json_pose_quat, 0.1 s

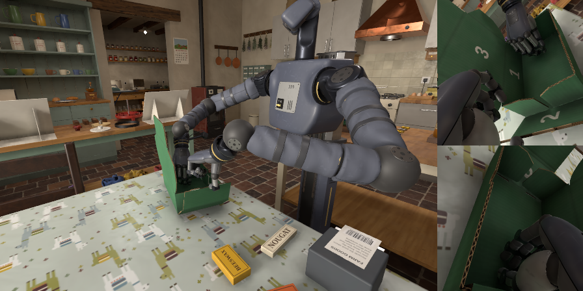R 513 -89 18, 1 1 -100, 20 98 1, 8, tips 15 36 124, 22 60 126, 4 57 125, -12 57 121, -28 60 109. L 522 166 128, 16 -13 -98, -29 94 -17, 33, tips 16 -14 109, 15 -80 110, 6 -44 74, -10 -40 66, -21 -39 60. Base. Camera 699 728 433, -35 -88 -30, -93 38 -1
{"right": {"position": [0.513, -0.089, 0.018], "rotation": [0.005, 0.101, 0.995, 0.004], "gripper": 0.008, "thumb": [0.015, 0.036, 0.124], "index": [0.022, 0.060, 0.126], "middle": [0.004, 0.057, 0.125], "ring": [-0.012, 0.057, 0.121], "little": [-0.028, 0.060, 0.109]}, "left": {"position": [0.522, 0.166, 0.128], "rotation": [0.069, -0.152, 0.983, -0.078], "gripper": 0.033, "thumb": [0.016, -0.014, 0.109], "index": [0.015, -0.080, 0.110], "middle": [0.006, -0.044, 0.074], "ring": [-0.010, -0.040, 0.066], "little": [-0.021, -0.039, 0.060]}, "base": [0.000, 0.000, 0.000]}

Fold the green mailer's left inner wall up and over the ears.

{"right": {"position": [0.510, -0.098, -0.006], "rotation": [-0.001, 0.099, 0.995, -0.001], "gripper": 0.025, "thumb": [0.013, 0.022, 0.126], "index": [0.023, 0.069, 0.128]}, "left": {"position": [0.523, 0.117, 0.147], "rotation": [0.022, -0.081, 0.993, -0.085], "gripper": 0.032, "thumb": [0.018, -0.015, 0.108]}}
